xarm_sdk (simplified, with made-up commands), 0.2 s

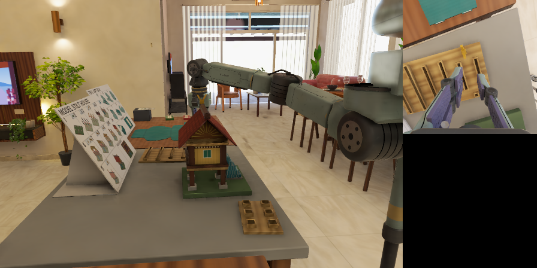R 740 -463 119, -1 -11 -99, -100 0 1, 26. Base. Camera 421 682 384, 26 -93 -24, -96 -26 -2
arm.set_servo_cartesian([739.6, -462.7, 118.7, 179.7, -6.4, -89.7])
arm.set_gripper_position(186)
base.move(0.0, 0.0, 0.0)

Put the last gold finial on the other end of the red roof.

arm.set_servo_cartesian([747.7, -489.0, 94.5, 179.8, -7.6, -80.6])
base.move(0.0, -0.2, 0.0)
